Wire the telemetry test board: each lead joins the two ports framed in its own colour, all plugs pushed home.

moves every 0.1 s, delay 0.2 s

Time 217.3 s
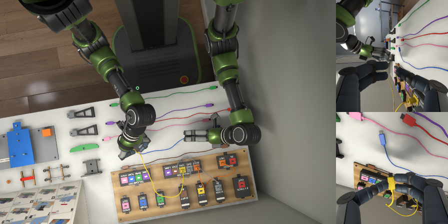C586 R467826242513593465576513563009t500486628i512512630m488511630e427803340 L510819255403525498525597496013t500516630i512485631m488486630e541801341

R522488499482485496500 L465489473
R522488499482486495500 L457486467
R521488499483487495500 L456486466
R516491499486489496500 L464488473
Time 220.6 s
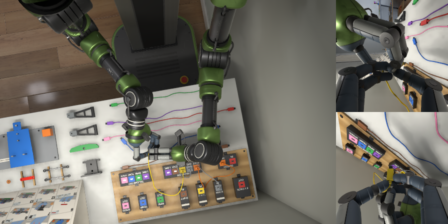C586 R480817241535573441558533575004t500487629i512510630m488507629e417801352 L479816240404527496527596496002t500510630i512486629m488495630e534797327

Lt500488492i500507497m500507495
Lt500480483i500514492m500513490
Lt500476477i500519488m500517486
Rt500503499i500498499m500501502 Lt500478479i500519489m500516488
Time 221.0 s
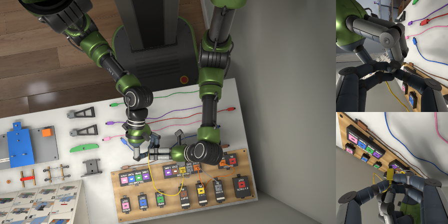C586 R480817241535573441558533575004t500487629i512510630m488507628e417801352 L479816240404527496527596496000t500507628i512487629m488499628e534797327

R500501501500500500500m500500501 Lt500480482m500514490
Lt500485488i500515493m500512493
Rt500504498i500497499m500496498 Lt500487490
Rt500504497m500495498 Li500513494m500512494
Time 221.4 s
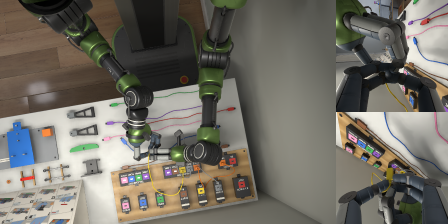C586 R481817241535573441557533575007t500487630i512510630m488512631e417801352 L478816239404527496527596496000t500497621i512494625m488505624e534797327

Rt500505497 Lt500485488i500514493m500512492
Ri500496498m500494498 Lm500513492
Lt500490492i500510495m500507495
Lt500504501i500501500m500493501
